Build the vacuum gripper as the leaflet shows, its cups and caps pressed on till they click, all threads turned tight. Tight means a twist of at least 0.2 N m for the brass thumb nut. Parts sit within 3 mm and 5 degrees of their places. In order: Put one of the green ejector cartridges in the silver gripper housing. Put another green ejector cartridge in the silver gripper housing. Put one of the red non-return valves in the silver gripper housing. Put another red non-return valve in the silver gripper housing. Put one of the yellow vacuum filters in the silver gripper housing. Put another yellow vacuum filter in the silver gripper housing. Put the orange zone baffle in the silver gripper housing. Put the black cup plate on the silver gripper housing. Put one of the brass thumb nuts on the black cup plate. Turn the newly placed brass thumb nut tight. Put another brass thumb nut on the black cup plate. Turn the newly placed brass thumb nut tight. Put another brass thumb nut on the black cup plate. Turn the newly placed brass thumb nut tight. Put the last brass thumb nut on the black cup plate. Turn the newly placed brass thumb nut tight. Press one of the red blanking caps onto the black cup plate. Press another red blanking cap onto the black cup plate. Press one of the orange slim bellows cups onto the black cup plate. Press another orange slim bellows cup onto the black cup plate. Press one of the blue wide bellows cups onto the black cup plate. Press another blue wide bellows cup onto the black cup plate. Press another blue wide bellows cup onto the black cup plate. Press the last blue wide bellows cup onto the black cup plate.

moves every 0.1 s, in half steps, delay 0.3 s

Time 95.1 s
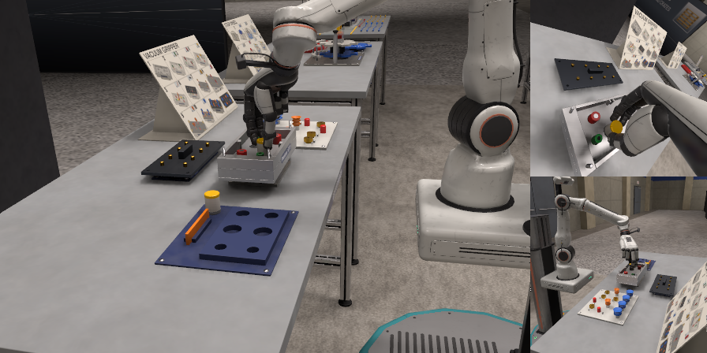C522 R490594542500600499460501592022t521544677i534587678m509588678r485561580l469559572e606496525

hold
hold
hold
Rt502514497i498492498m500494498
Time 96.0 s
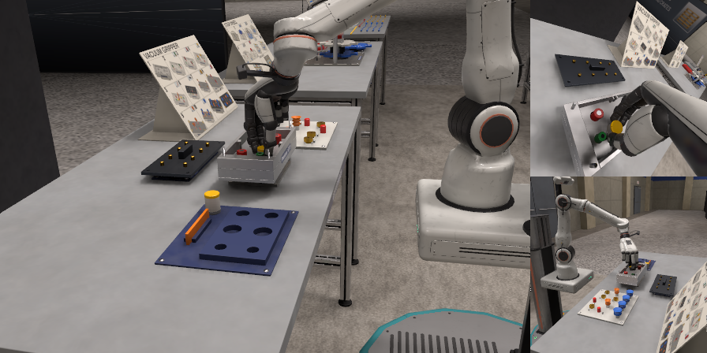C522 R491599541499600499460501592023t521543677i534587679m509588678r485561580l469559572e604496525

Rt500496500i500505500m500505500
Rt500497500m500503500
Rt500499500i500504500r500499502l500499502
Rt501501500i500502500r500500505l500500504
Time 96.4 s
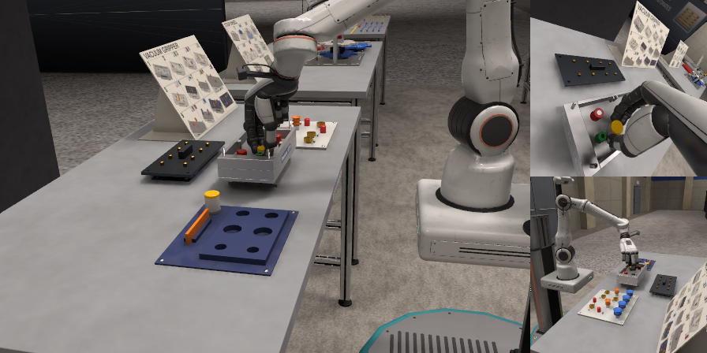C522 R491599542500600499460501592029t521540677i534590679m509591678r485561580l469559572e604496525

Rt501499500i500502500m500502500r501499506l500497507
R500494500i500502500r501495506l500499504
R500486500r500496506l502496505
R503474501t500499500m500502500r500499506l502498504
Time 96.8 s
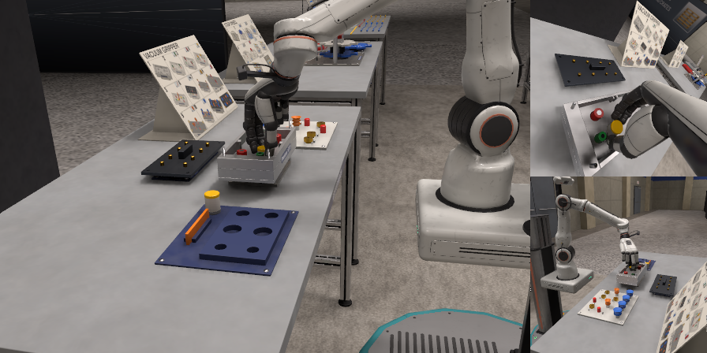C522 R491599542500600499460501592034t521539677i534594679m509594678r486560583l468559575e604496525

R500462500t500499500m500501500r499501505l502498504
R495456493r500500503
R491458482500502500500r500500502l500500502
R476468458500506500500l500501502
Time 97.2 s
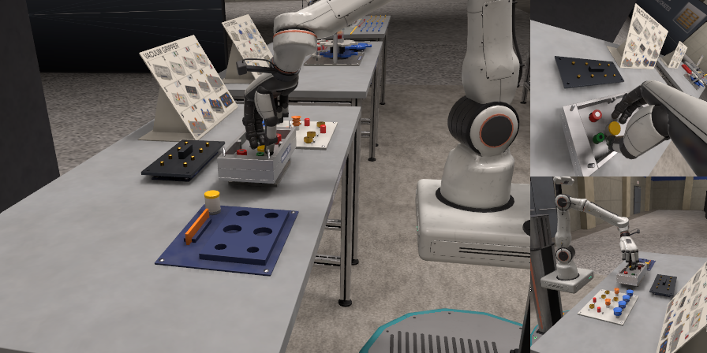C522 R491596541499600499460501592038t521537677i534596679m509596678r486557591l470555582e605496525

R460478434499510498500
R450488416499512498500
R448494413500512500500
R447500409500512500500
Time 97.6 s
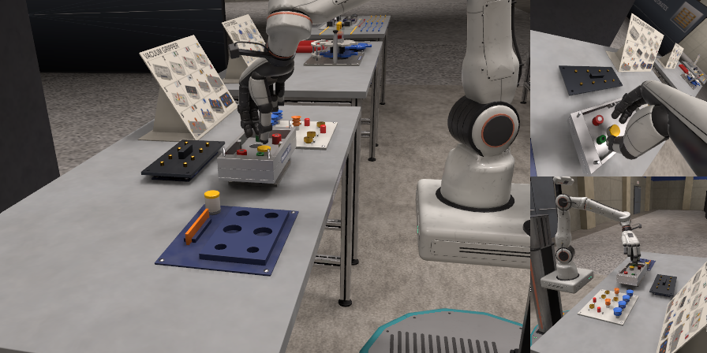C522 R487587535499600499463501593038t521537677i534596679m509597678r486557594l470555584e604496525

R447504409500512500500
R447512409500512500500
R451522414500512500500
R457542426498510501500
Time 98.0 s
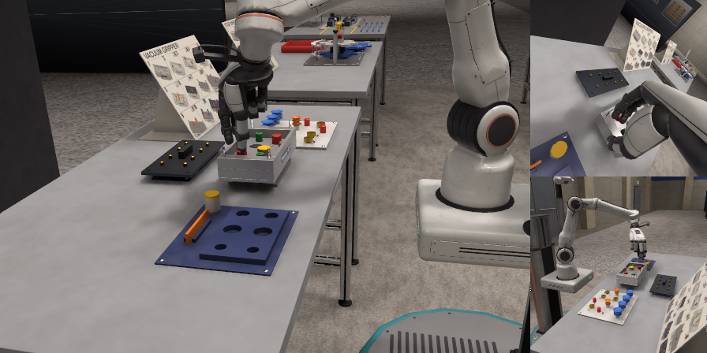C522 R476586516500600500472500596038t521537677i534596679m509597678r486557594l470556585e588499519

R468556444498506501500
R481556467498504501500
R493546486
R500524500
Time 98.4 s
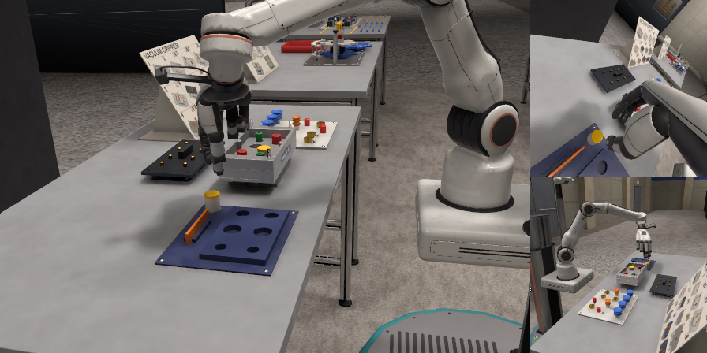C522 R467591500500600501480499598039t521536677i534596679m509597678r486557594l470556585e571507509

hold
hold
hold
R501516502
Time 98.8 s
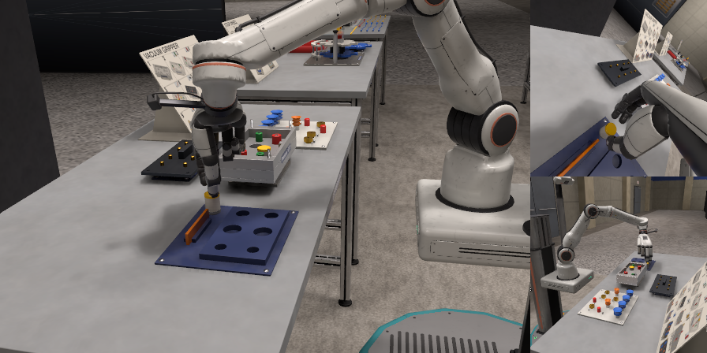C522 R464601495500600501482499598039t521536677i534596679m509597678r486557594l470556585e566511505

R499530503
R501532502
R501520502
R503510501
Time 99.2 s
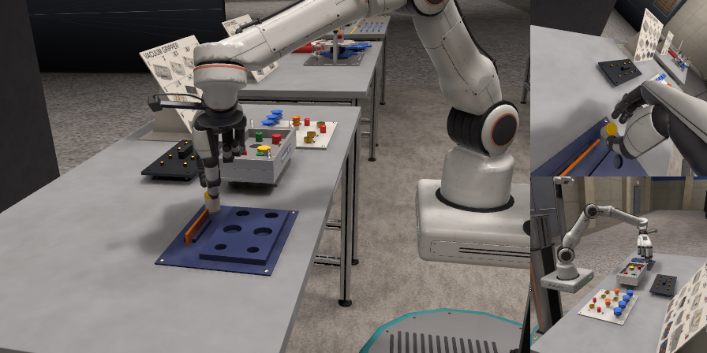C522 R464603495500600501482499598039t521536677i534596679m509597678r486557594l470556585e566511505

hold
hold
Rt500504500i500495500m500497500
Rt500506500i500493500m500495500
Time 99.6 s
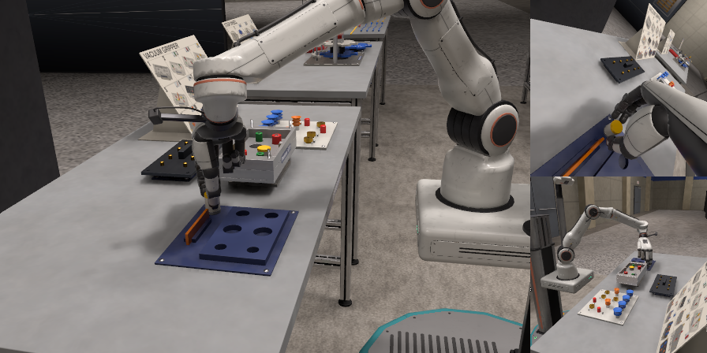C522 R464608495500600500482499598039t521536677i534596679m509597678r486557594l470556585e564512505

Ri500493500m500495500
Rt500505500i500493499m500495500
Rt500505500i500493499m500495500
Rt500500499i499498499m500495500
Rm500495500
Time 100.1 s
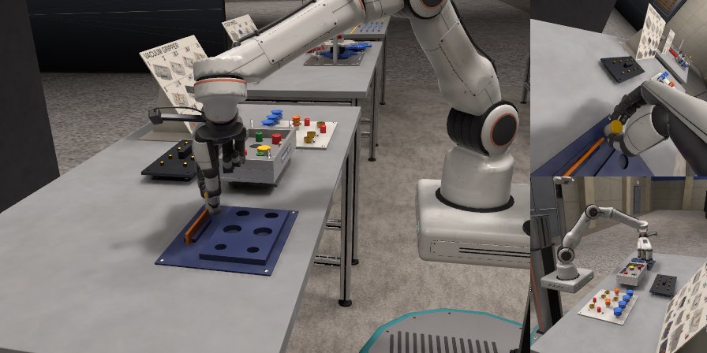C522 R464607495500600500482499598028t521542677i534590679m509592678r486557594l470556585e565512505

Rt501507498i499497499m500499499l500500499
Rt501515497i499494499m500497498r500501497l500500497
Rt501517497i499493499r500500496l501500496
R503496501t501514497i499492498m499495498r500500496l501501496
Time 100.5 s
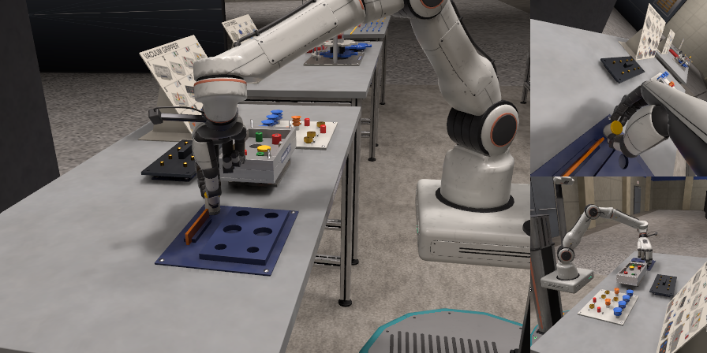C522 R464607495500600500482499598025t521541677i534587678m509587678r486557594l470556585e565512505

R503484501i499491497r500500496l501501496
R503468501t501512497m500494498r500500496l501501496
R503452503r500500496
R504442505r500501496l500501497
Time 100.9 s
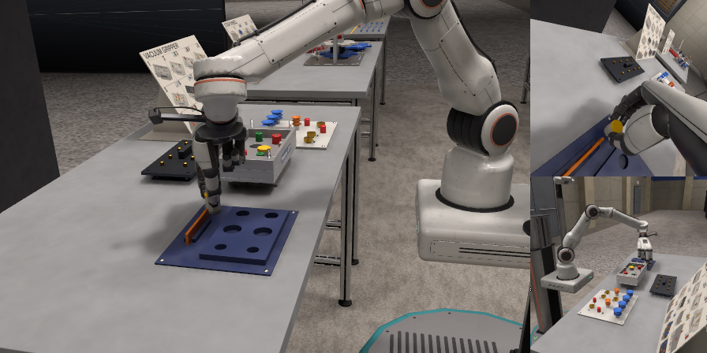C522 R464607495500600500482499598022t521545677i534588679m509589678r486557590l470556581e565512505

R506424515499502498500r499501496l500501497
R512412532499506498500t501514497r499501496l500501497
R521416556500510500500t502515496m499494497r499501497l500501497
R529436579500514500500t502516495i498491497m499493497r500501497
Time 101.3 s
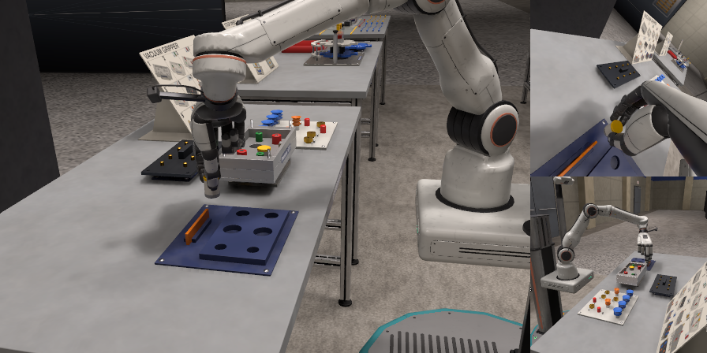C522 R464596496500600500482500598022t521544677i535587678m509588678r486558585l470557576e567511506

R534460596500518500500t502518495i498490497m499492497r500502498l500501498
R538484603500520500500
R540496607502522499500r499502499
R539498609501522497500
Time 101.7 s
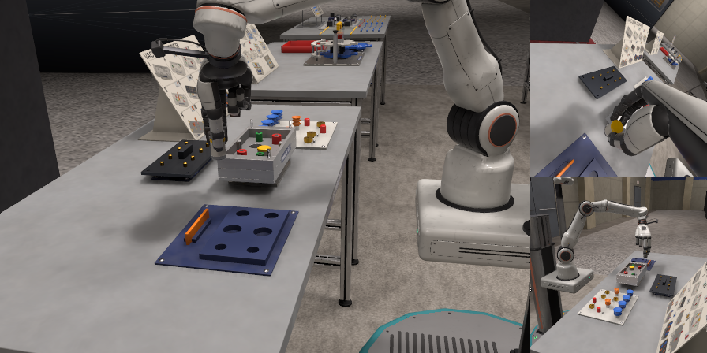C522 R468580509499600500490500600022t521544677i534587678m509588677r486559580l469559573e573506511

R539500609501520497500
R539502609502520499500
R539504605502522499500
R539508605502522499500
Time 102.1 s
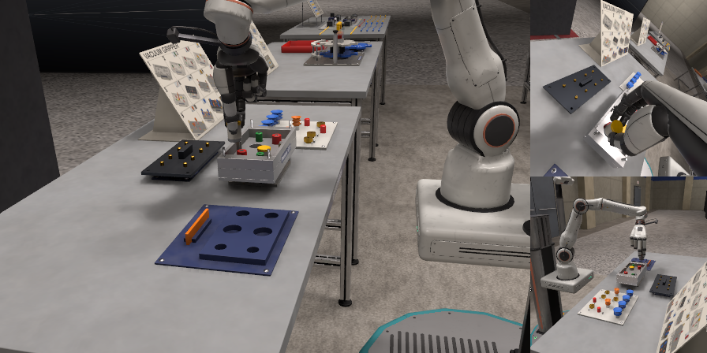C522 R475579532500600499506501600021t521544677i534587678m508588678r485560579l469559572e579502519

R534520590504518499500
R525528567504512499500
R514536537
R507536514502502499500
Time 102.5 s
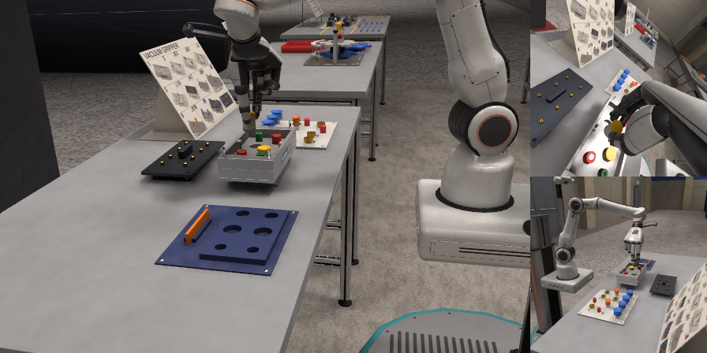C522 R483581554499600499520501598021t521544677i534587678m508588678r485560579l469559572e583500525

R503522501
R502506499
Rt502515496i498491497m500494497
Rt502512497i498492498m500495498
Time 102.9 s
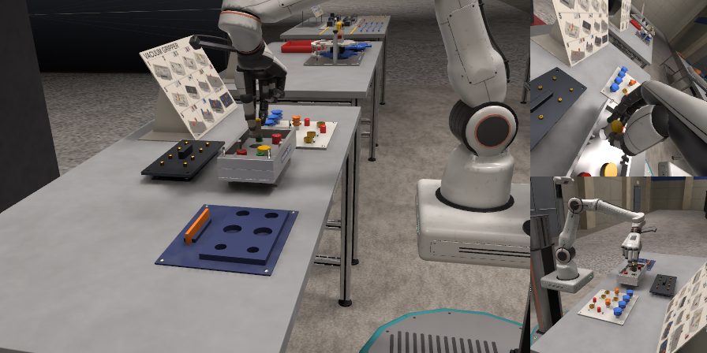C522 R485588561500600499524501597021t521544677i534587678m508588678r485560579l469559572e583500527

hold
R503502501503500501500
R503506501
R504518499503500501500
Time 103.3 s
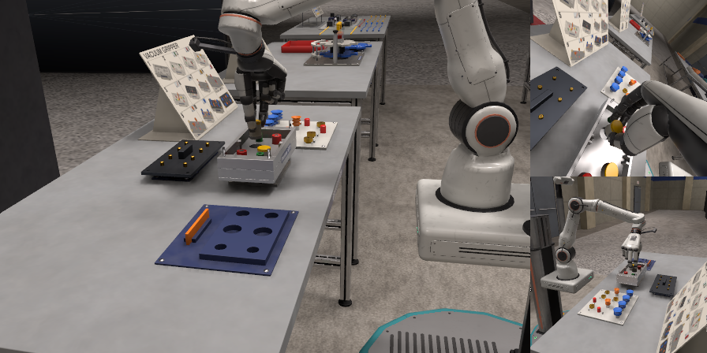C522 R485588561500600500524500597022t521544677i534587678m508588677r485560579l469559572e583501527

R502526499
R503526501
R503522501
R503520501
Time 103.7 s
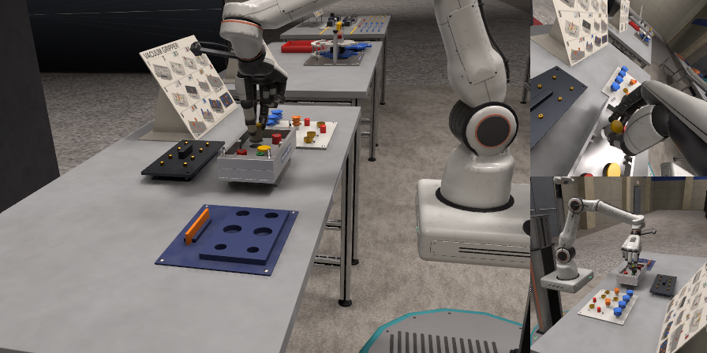C522 R485592561499600502524499597022t521544677i534587678m508588677r485560579l469559572e583501526

R502518499
R503518501
R503516501
R503508501
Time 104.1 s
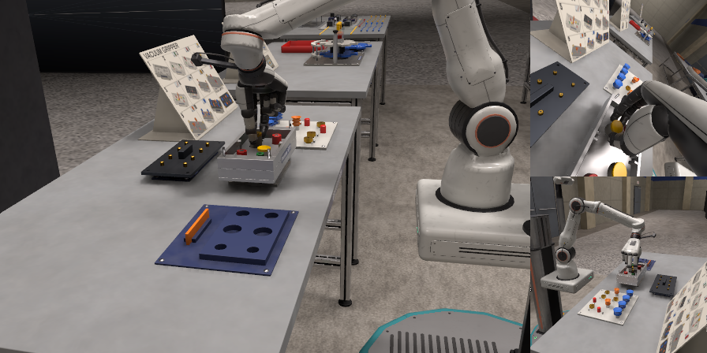C522 R485596561499600502524498597022t521544677i534587678m508588677r485560579l469559572e581501526

Rt501514496i499491497
Rt501516496i498490497m500494498
Rt501518495i498489496m500493497
Rt501513496i498492497m500495498
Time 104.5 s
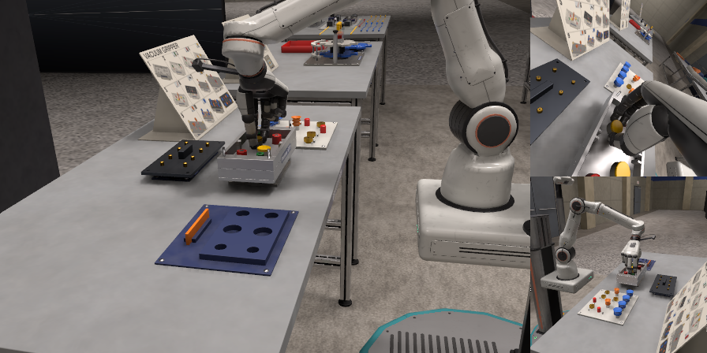C522 R486599561499600502525498597022t521544677i534587678m508588677r485560579l469559572e580501526

Rt500504499i500497499m500498499
Rt500499500i500501500m500501500
Rt500499500i500502500m500502500
Rt500498500i500502500m500503500
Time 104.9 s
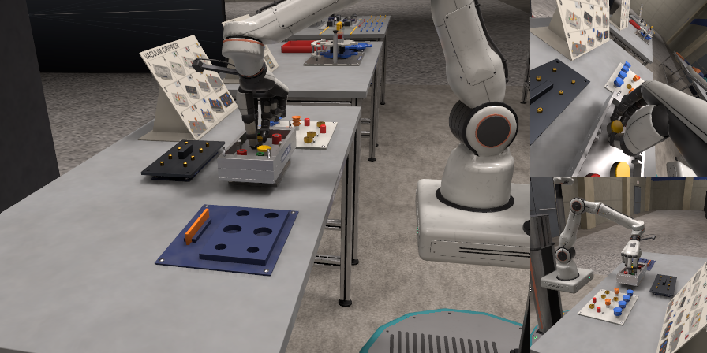C522 R485599561499600502525498597022t521544677i534587678m508587677r485560579l469559572e580501526

Rt500498500i500502500m500503500
Rt501496500i500504500m500505500
Rt501495500i500505500m500505500
Rt501495500i500505500
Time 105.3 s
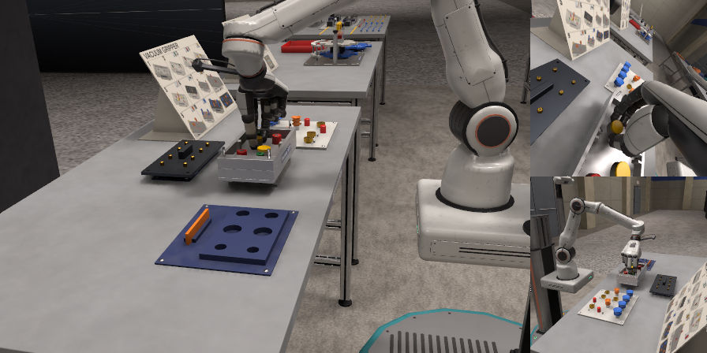C522 R485599561499600502525498597026t521542677i534589678m508589677r485560579l469559572e580501526

Ri500505501m500503501r501500500l499500500
Rt500495500i500509501m501506501r501499502l499499502
R501496504i500510501m501506501r501496505l501496504
R501490504i500510501m502506501r500498509l501499506
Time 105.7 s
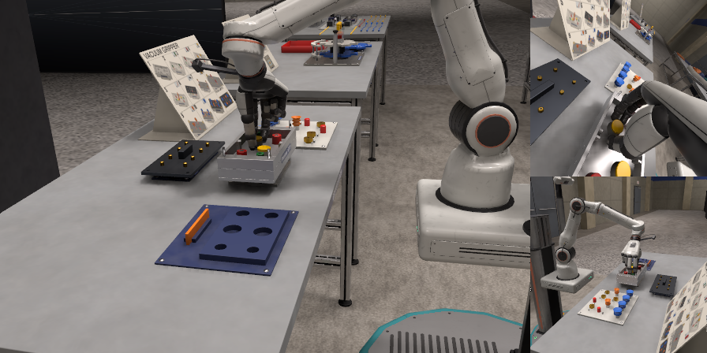C522 R485599561499600502524498597033t521538676i534591677m508594677r485560579l469559572e580501526

R504478505t500501500i500510501r499499505l502497505
R504468505t500502500m501503501r499499503l501499507
R503456503t500503500i500507501m501502501r500500503l501499506
R503450501i500502500m500501500r500500503
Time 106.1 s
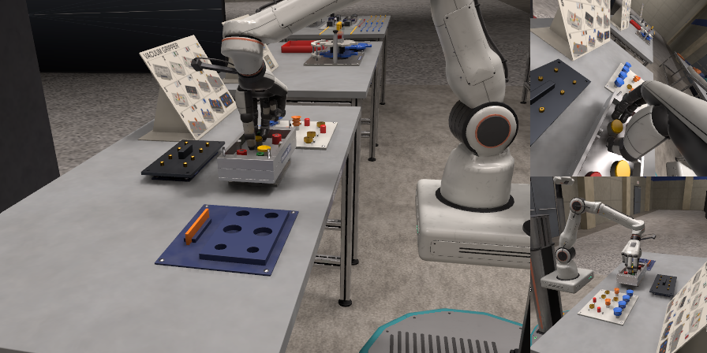C522 R485598561500600502524498597042t521534676i534595678m509599678r486557586l469557577e580501526

R503452501i500495500m500496500r500500503
R501464502r500500503l501500501
R501480502i500495500m499496500r500500503
R502494499
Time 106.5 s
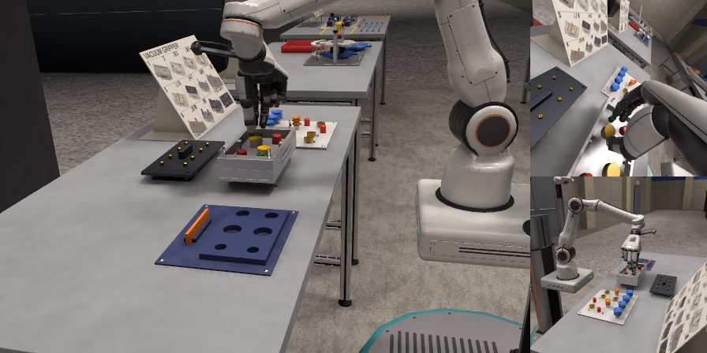C522 R485589561499600502524499597044t521537676i534602678m510601678r486557590l469556583e583501526

hold
Ri500499500r500500501
hold
Rt500495502i500507502m500495496
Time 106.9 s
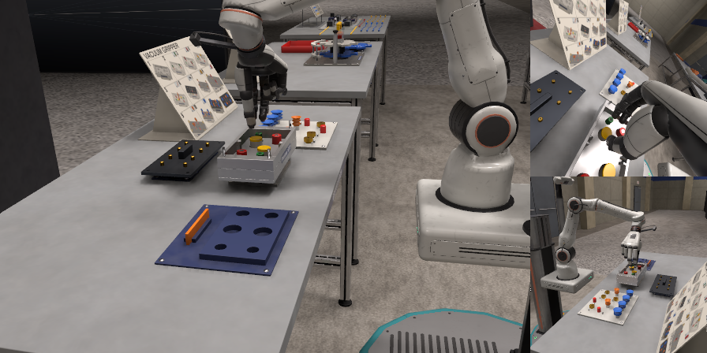C522 R485585561499600502524499597038t521537676i534597678m509596678r486557593l470556584e584500526

Rt499479503i496525503m498477480
Rt500461501i493540501m499469457
Rt501457498i490541497m500473442
Rt501467496i492527495m502489451
Rm501496476
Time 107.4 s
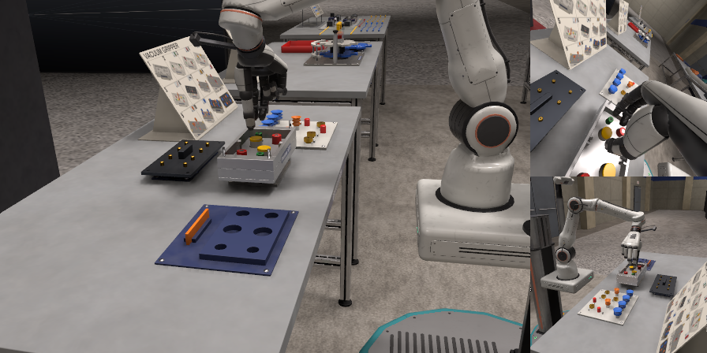C522 R485585561499600502524498597051t521524679i532613681m507581666r486557594l470555584e584500526

Ri498504498m501499491
Rm500500496
R502496499t499507501i499498500m500501496
R500486494500496500500t499513501i499496500
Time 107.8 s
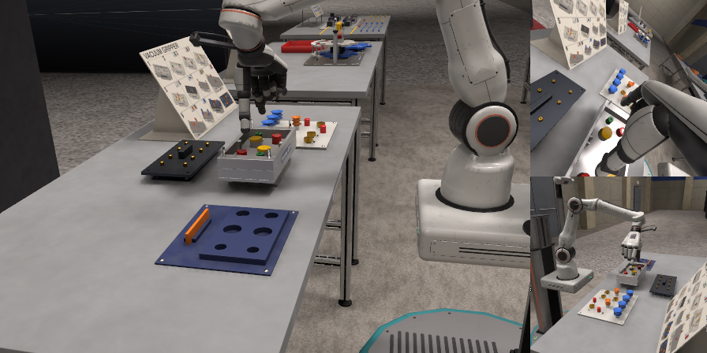C522 R485585561499600502524498597098t522485675i522648677m509561610r486557594l470555584e584500526

R496476482500490500500t500516501i500493500
R487476454500476500500t500513500i500493499
R476482426500462500500t500513500i500495498
R471490406500452500500t500513500i500493499
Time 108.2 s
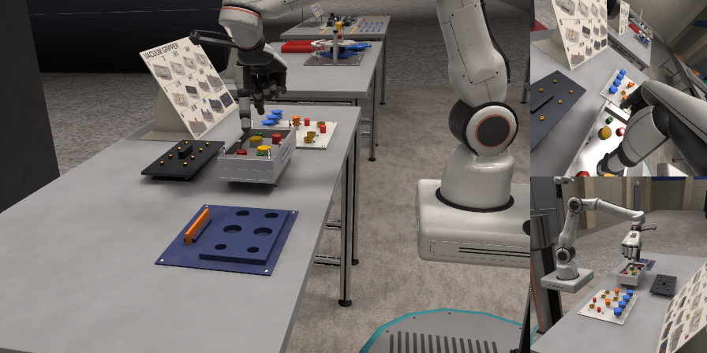C522 R485584560499600502522498597084t521494676i521637680m509562606r486557594l470555584e584500526

R469496399498446501500t500513500i500490500
R466500393498444501500t500511500i500488500
R465500394498444501500t500510500i500488500
R466504393496444501500t500510500i500488500
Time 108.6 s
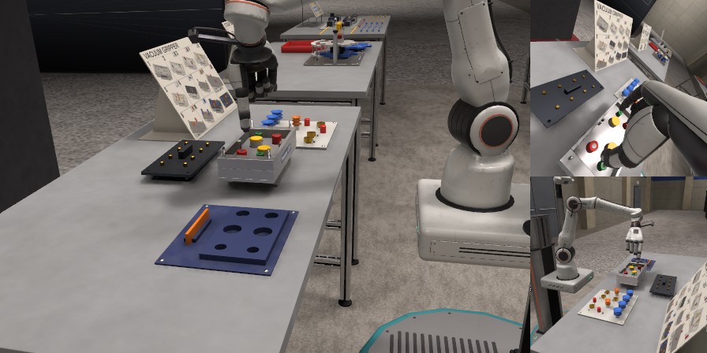C522 R480581543500600502493498600063t521511677i522629678m509562606r486557594l470556584e588499523

R467508395496444501500t500509500i500488500
R468510397496446501500t500508500i500488500
R466514397496446501500t500508500i500488500
R466518397496444501500t500509500i500489500
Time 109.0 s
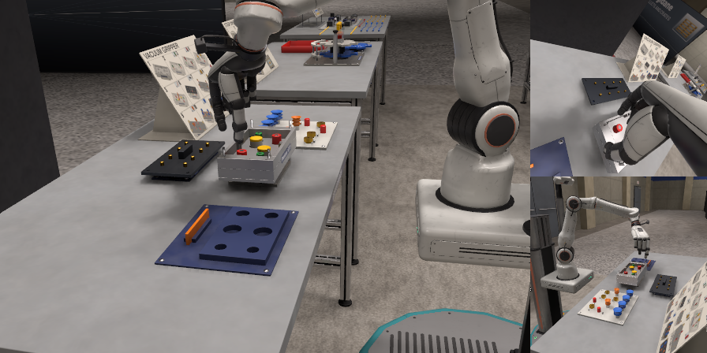C522 R472582520500600502453498588042t521524677i522613678m509562606r486557594l470556584e590499520

R467524399496446501500t500500499i500498500
R469534399496448501500t501506499i501492499m500500497r500500498l500500498
R469544407496450501500t500502500i499497500m500501500r499500500l500500501
R474558420494458502500t500502501i499497500r500500501l500500501
